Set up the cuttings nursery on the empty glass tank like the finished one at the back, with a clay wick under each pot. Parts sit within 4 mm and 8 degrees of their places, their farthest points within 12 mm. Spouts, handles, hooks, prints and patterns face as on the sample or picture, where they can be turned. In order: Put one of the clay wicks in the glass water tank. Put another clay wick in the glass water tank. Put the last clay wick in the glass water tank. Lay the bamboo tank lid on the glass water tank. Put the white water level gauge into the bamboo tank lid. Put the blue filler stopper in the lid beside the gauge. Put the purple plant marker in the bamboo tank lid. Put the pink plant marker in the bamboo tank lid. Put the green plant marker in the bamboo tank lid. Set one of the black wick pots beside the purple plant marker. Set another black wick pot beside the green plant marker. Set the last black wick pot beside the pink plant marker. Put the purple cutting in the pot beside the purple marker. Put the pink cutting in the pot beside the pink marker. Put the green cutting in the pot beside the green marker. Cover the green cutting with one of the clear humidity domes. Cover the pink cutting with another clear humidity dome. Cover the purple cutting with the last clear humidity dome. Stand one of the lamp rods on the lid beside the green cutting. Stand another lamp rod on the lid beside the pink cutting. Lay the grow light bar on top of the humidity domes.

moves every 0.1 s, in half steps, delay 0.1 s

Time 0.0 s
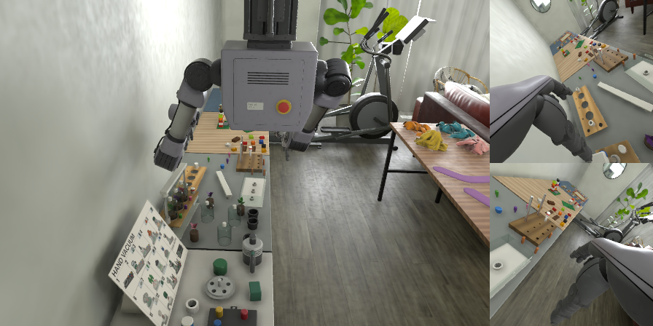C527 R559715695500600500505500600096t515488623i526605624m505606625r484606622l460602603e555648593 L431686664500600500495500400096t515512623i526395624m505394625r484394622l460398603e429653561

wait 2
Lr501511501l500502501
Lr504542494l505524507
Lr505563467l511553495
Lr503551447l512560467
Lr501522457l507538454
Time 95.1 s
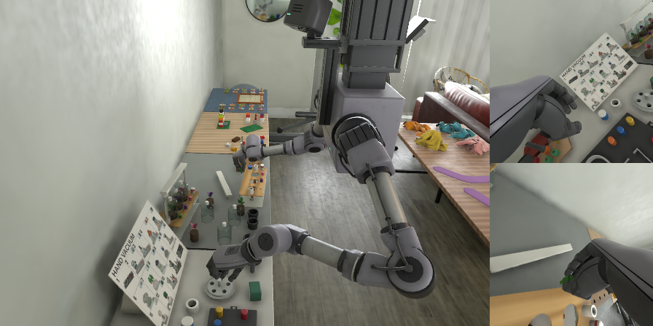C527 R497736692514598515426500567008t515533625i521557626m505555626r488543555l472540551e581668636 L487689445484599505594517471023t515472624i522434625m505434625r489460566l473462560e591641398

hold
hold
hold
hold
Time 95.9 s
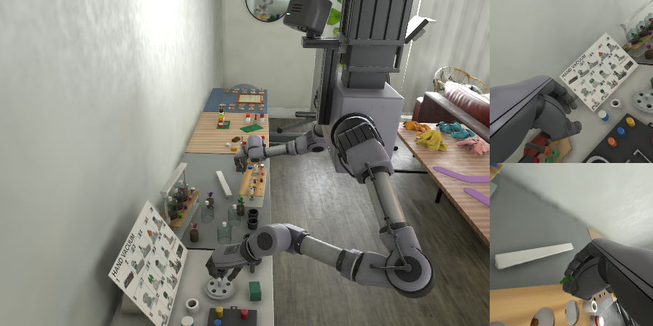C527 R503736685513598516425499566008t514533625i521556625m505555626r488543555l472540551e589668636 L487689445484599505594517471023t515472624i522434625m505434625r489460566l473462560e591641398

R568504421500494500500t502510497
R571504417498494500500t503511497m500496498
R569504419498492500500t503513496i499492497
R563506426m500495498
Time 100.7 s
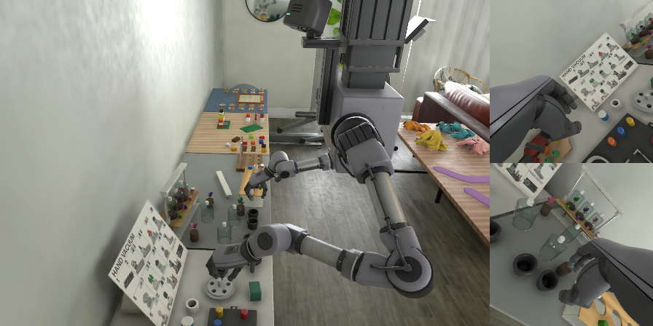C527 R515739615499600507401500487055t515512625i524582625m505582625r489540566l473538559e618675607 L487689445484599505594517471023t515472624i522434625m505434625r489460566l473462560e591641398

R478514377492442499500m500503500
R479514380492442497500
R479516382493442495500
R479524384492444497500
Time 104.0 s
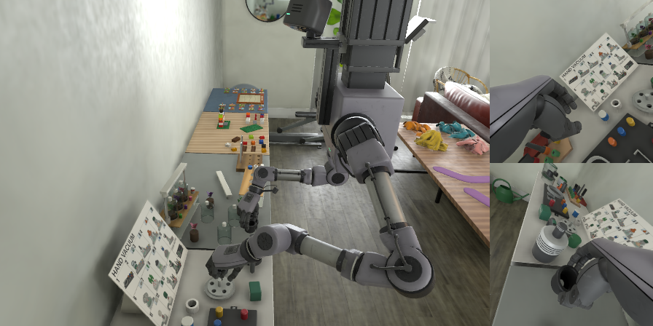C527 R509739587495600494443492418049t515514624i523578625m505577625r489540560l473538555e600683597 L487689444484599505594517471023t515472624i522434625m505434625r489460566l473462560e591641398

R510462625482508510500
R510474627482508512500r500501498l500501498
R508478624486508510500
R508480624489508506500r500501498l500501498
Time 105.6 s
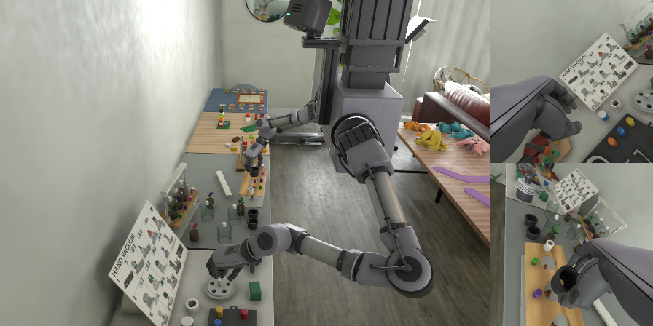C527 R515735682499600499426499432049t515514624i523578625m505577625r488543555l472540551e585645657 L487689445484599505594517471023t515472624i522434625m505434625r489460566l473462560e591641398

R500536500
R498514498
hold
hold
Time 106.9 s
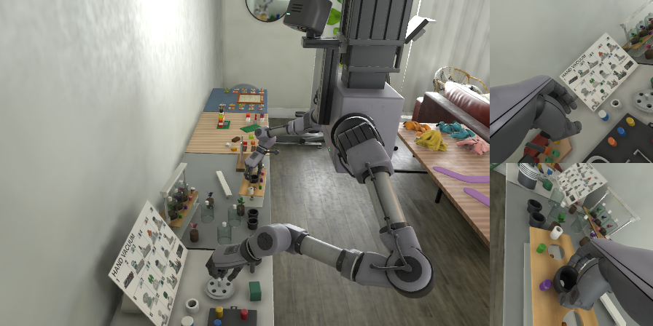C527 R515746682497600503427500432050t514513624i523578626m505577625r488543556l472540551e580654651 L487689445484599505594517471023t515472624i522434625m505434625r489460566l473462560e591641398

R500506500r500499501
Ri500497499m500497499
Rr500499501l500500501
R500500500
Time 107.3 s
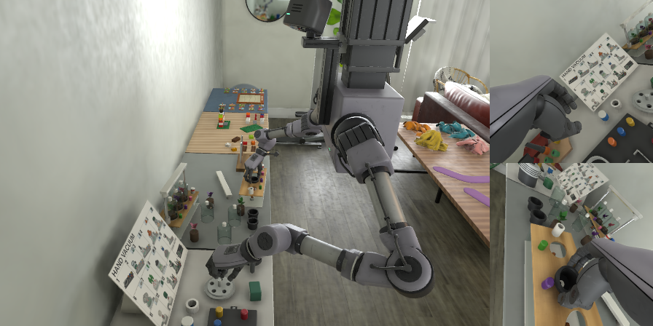C527 R515747682497600503427500432050t514513625i523578625m505577625r488542557l472540552e579654651 L487689445484599505594517471023t515472624i522434625m505434625r489460566l473462560e591641398

hold
hold
hold
Rt501506499i500497500r500500501
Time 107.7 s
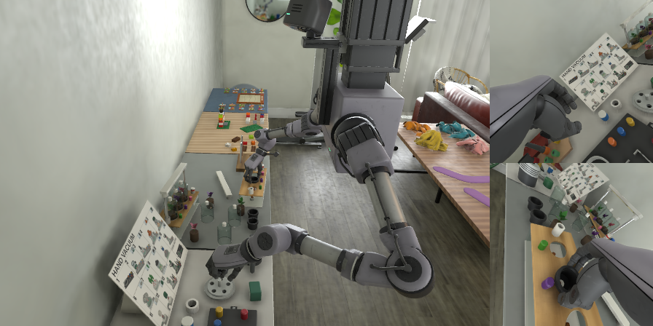C527 R515746682497600504427500432050t514513625i523578625m505577625r488542557l472540553e579654651 L487689445484599505594517471023t515472624i522434625m505434625r489460566l473462560e591641398

Rt500502500i500499500m500499500
Rt500499500i500501500m500501500r500500499
Rr500500499
Ri500501500m500501500
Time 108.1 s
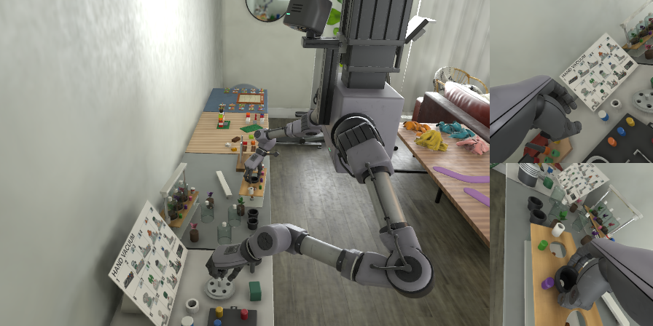C527 R515746682497600504427501432052t514512625i523579625m505578625r488542557l472540553e579654651 L487689445484599505594517471023t515472624i522434625m505434625r489460566l473462560e591641398

Rt500499500i500501500m500501500
Rt500498500i500502500m500502500
Rt500498500
Rt500499500m500502500r500499502l500499501
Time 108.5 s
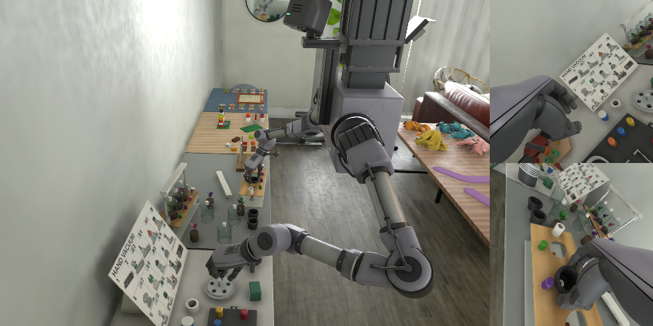C527 R515746682497600504427501432055t514510625i524581625m505580625r488542557l472540553e579654651 L487689445484599505594517471023t515472624i522434625m505434625r489460566l473462560e591641398

R500486500t501497500i500504500m500505500r500499505l500499504
R500468500t501498500r500499506l500499504
R502458502r500499506l500499504
R500456502l500499503
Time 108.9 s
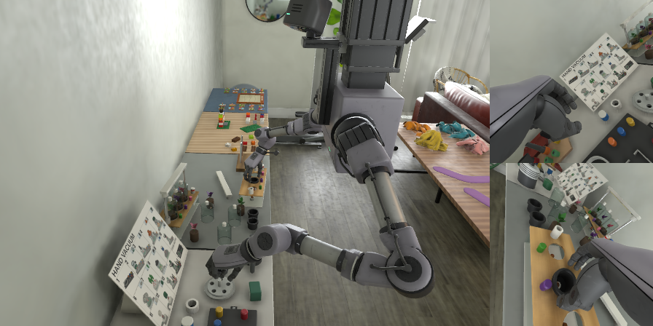C527 R515742682497600504427501432062t515508625i524584625m505585625r489540562l473539556e584650654 L487689445484599505594517471023t515472624i522434625m505434625r489460566l473462560e591641398

R500470500
R500488500r500500501
Rl500500501
hold
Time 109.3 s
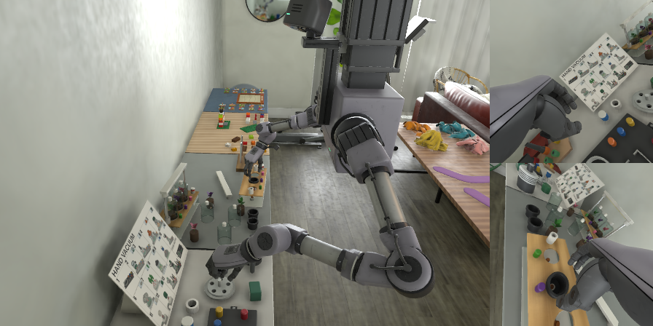C527 R515737682497600504427501432062t515508625i524585625m505585625r489540566l473538559e586647656 L487689445484599505594517471023t515472624i522434625m505434625r489460566l473462560e591641398

hold
B500493499
B500482499
B500474498
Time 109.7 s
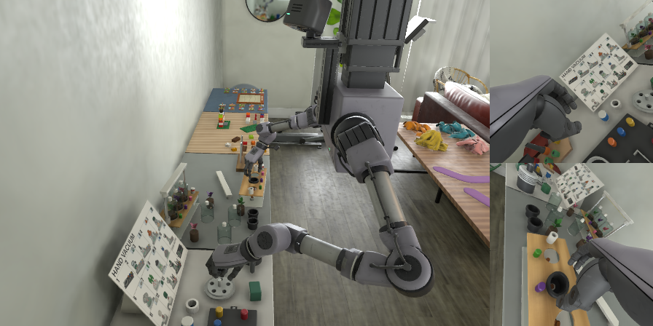C527 R515737684497600503426500432062t515508625i524585625m505585625r489540566l473538560e587647660 L487688448484599505594517471023t515472624i522434625m505434625r489460566l473462560e591641402

B500476498
hold
hold
R499502492
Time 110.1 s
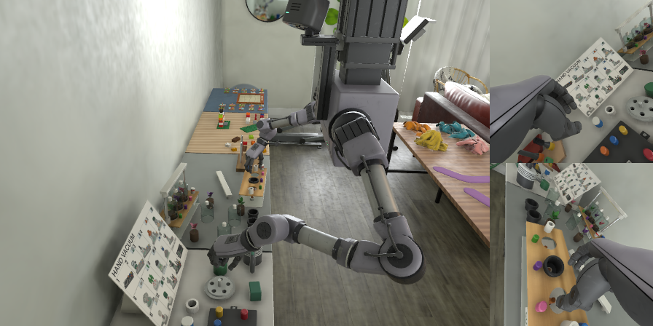C527 R516737692497600504426500433062t515508625i524585625m505585625r489540566l473538560e587647666 L487689455484599505594517470023t515472624i522434625m505434625r489460566l473462560e591641408

R500500498
hold
hold
R500498498
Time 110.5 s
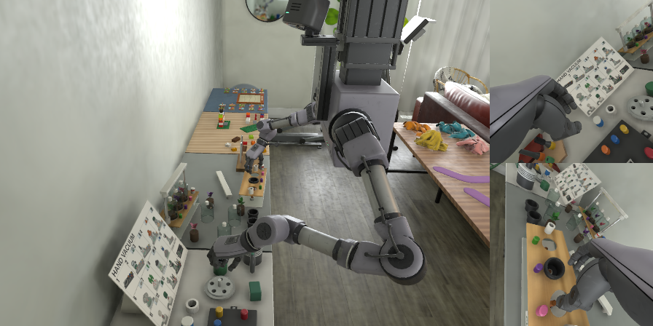C527 R516737691497600504426501433062t515508625i524585625m505585625r489540566l473538560e587647666 L487689454484599505594517470023t515472624i522434625m505434625r489460566l473462560e591641408

R499486492500500502500
R499476478497502504500
R500486443491506509500
R499500409486508514500
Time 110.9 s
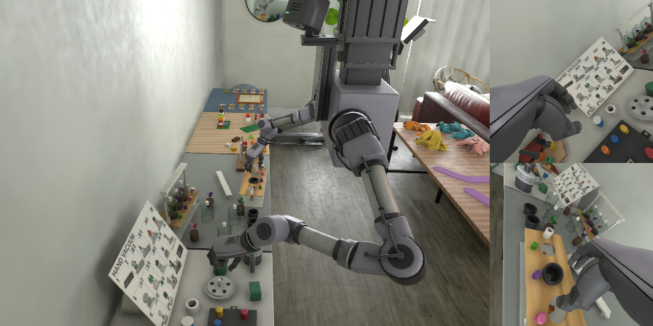C527 R516733686494600501425496434062t515508625i524585625m505585625r489540566l473538560e592642668 L487689455484599505594517470023t515472624i522434625m505434625r489460566l473462560e591641408

R500508389483508518500
R499508385483508518500
R497508382486510514500
R497510380489510508500
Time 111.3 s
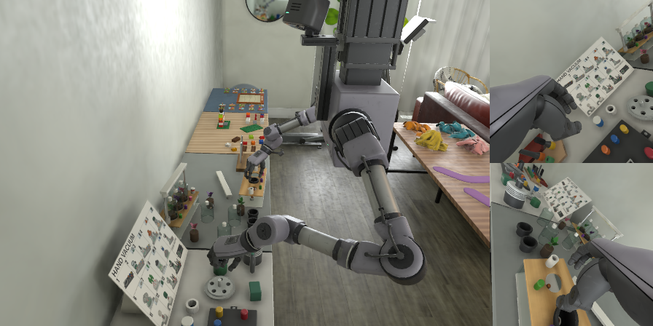C527 R515735660482598491422480441062t515508625i524585625m505585625r489540566l473538560e602641667 L487689455484599505594517470023t515472624i522434625m505434625r489460566l473462560e591641408

R497510382494510501500
R495508380496510497500
R492506388501508494500
R493506398505508491500
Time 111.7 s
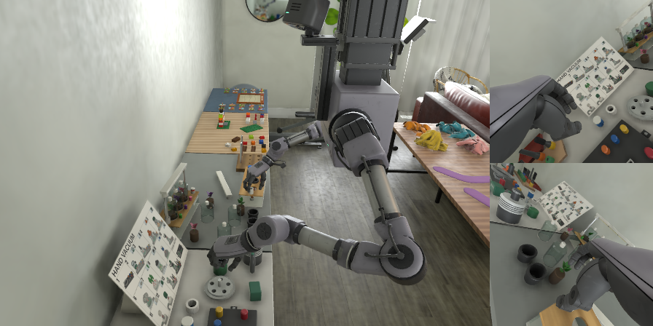C527 R514737632484598490417481447062t515508625i524585625m505585625r489540566l473538560e612656652 L487689455484599505594517470023t515472624i522434625m505434625r489460566l473462560e591641408

R491506396510510485500
R492510390511512481500
R491526398511510481500
R494548416510508485500
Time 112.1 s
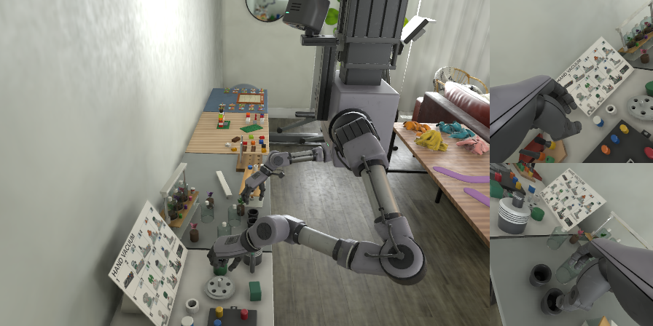C527 R513740612495600497412494452062t515508625i524585625m505585625r489540566l473538560e614676618 L487689454484599505594517470023t515472624i522434625m505434625r489460566l473462560e591641408

R496556447506504489500
R500554472
R499536494502500498500
R502518500
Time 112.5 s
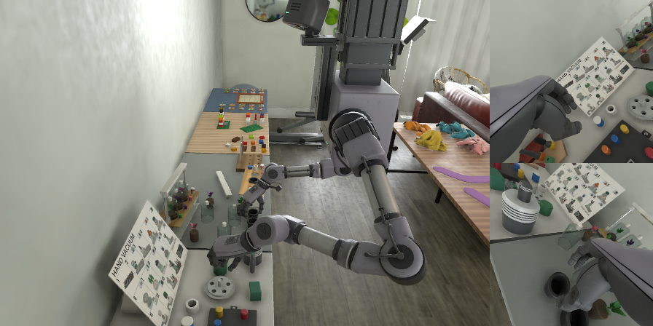C527 R512751605500600500411500454062t515508625i524585625m505585625r489540566l473538560e609681604 L487689455484599505594517470023t515472624i522434625m505434625r489460566l473462560e591641408

hold
hold
R500502500
R500514500
R502526500
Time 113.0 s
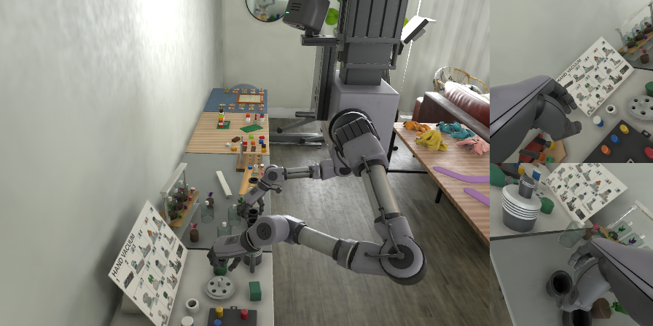C527 R512752605500600500411500454062t515508625i524585625m505585625r489540566l473538560e609681603 L487689455484599505594517470023t515472624i522434625m505434625r489460566l473462560e591641408

R502534500
R502536500t500501500i500498500m500498500
R500524500t500505500i499495500m500495500
hold
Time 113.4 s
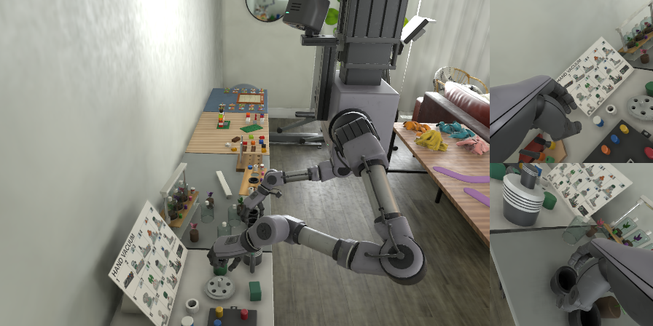C527 R513759605500600500411500454059t515509625i524583625m505583625r489540566l473538560e607682603 L487689455484599505594517470023t515472624i522434625m505434625r489460566l473462560e591641408

Rt500504500i500495500m500495500
R500500500t500504500i500495500m500495500
Rt500499500i500495500m500495500
Rt500500499i500499500m500500501
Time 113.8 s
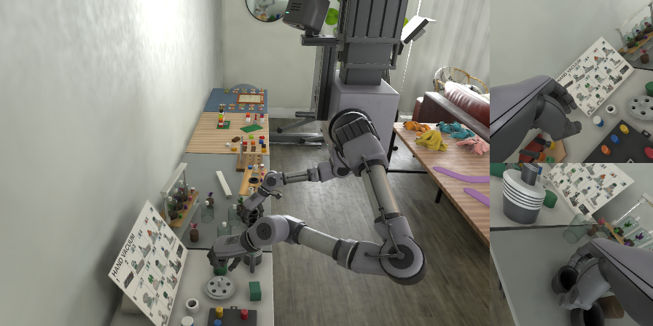C527 R513759605500600500411500454052t515511625i523578625m505578625r489540566l473538560e607682603 L487689455484599505594517470023t515472624i522434625m505434625r489460566l473462560e591641408

R500498500t500506500i500499500m500499500l500500499
R500494500t501513499i500497500m500498499r500500497l500500497
R500478500t501515499i500495499m500494498
R499458504t501512499i500494499r500500497
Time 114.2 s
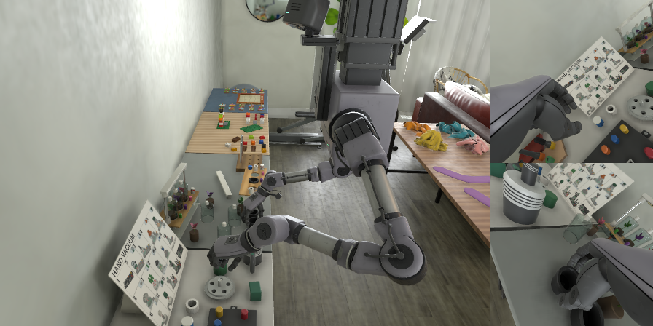C527 R513758605500600500411500454050t515513624i523579626m505578625r489540564l473538558e607682603 L487689455484599505594517470023t515472624i522434625m505434625r489460566l473462560e591641408

R499432518t501513498i499491499m500492498r500500497l500500498
R501414535500498500500l500500498
R501416563500496500500r500500497l500500498
R499428587498496500500i499493499m500493499r500501497l500500498
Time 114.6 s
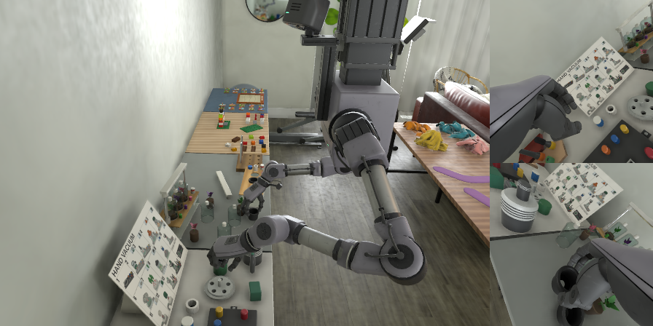C527 R513742610500600500412500453049t515513624i523577625m505577625r489540561l473538555e612678616 L487689454484599505594517470023t515472624i522434625m505434625r489460566l473462560e591641408

R499444605498496500500
R499456615500494500500r500501498l500501498
R500464613500494500500
R500466613500494500500
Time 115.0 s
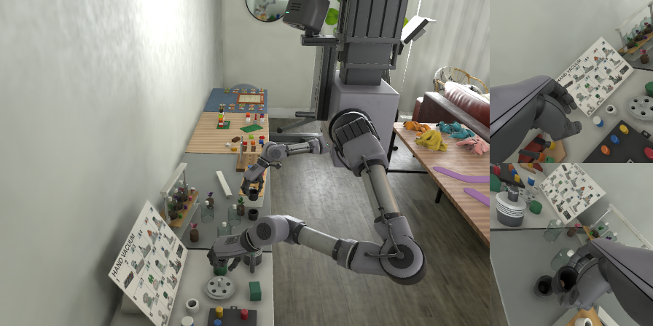C527 R513731633500600500414500450049t515513624i523577625m505577625r488541558l473538553e610658651 L487689455484599505594517470023t515472624i522434625m505434625r489460566l473462560e591641408

R499470617500494500500r500501499l500501499
R498482613500496500500
R499518589500498500500
R501552563500498500500
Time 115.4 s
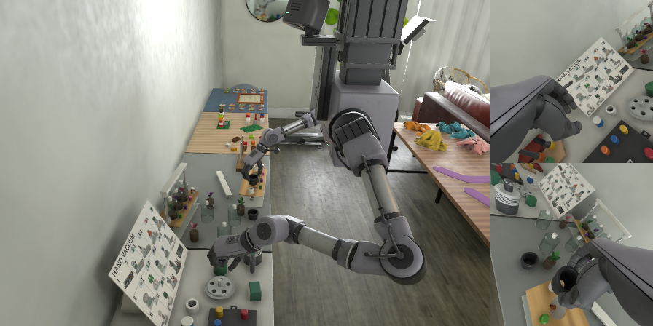C527 R512726658500600500415500447049t515513624i523577625m505577625r488542556l472539552e602639668 L487689455484599505594517470023t515472624i522434625m505434625r489460566l473462560e591641408

R500562528500498500500
R499550510
R500530502
Rr500501499l500501499
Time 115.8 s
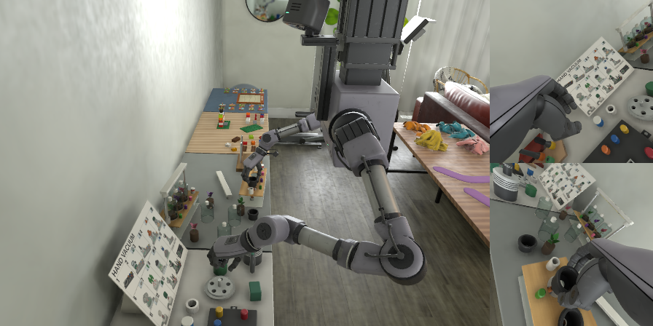C527 R512738663500600500416500446049t515513624i523577625m505577625r488542556l472539552e600650661 L487689455484599505594517470023t515472624i522434625m505434625r489460566l473462560e591641408

R502502500
hold
hold
hold
R500506498t501512499i500494499m500495499
